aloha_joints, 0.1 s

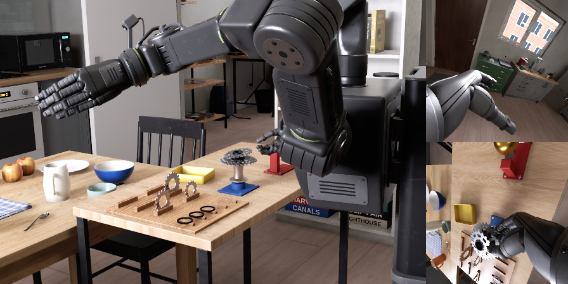R joints 116 115 -119 107 103 -47 113, 423 -492 135, 76 62 -18, 12 -41 -91, 16, tips 13 25 104, 19 54 105, 5 54 105, -8 34 51, -18 33 46. L joints 18 133 1 133 63 -71 169, 449 405 425, 89 4 -45, 4 -100 0, 81, tips 13 10 103, 18 -89 104, 3 -89 105, -11 -90 102, -24 -88 86. Torso joints 693. Base. Camera -186 1182 567, 41 -88 -23, -91 -41 -3
[0.320, 2.321, 0.010, 2.326, 1.100, -1.233, 2.955, 1.00, 0.013, 0.010, 0.103, 0.018, -0.089, 0.104, 0.003, -0.089, 0.105, -0.011, -0.090, 0.102, -0.024, -0.088, 0.086, 2.018, 2.003, -2.076, 1.869, 1.796, -0.822, 1.973, 0.20, 0.013, 0.025, 0.104, 0.019, 0.054, 0.105, 0.005, 0.054, 0.105, -0.008, 0.034, 0.051, -0.018, 0.033, 0.046, 0.693, 0.000, 0.000, 0.000]

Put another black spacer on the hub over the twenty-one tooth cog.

[0.320, 2.321, 0.010, 2.327, 1.099, -1.234, 2.956, 1.00, 0.013, 0.010, 0.103, 0.018, -0.089, 0.104, 0.003, -0.089, 0.105, -0.011, -0.090, 0.102, -0.024, -0.088, 0.086, 2.094, 2.029, -2.119, 1.864, 1.783, -0.790, 1.635, 0.43, 0.013, 0.013, 0.104, 0.020, 0.065, 0.105, 0.005, 0.065, 0.105, -0.009, 0.034, 0.053, -0.018, 0.033, 0.047, 0.693, 0.000, 0.000, 0.000]
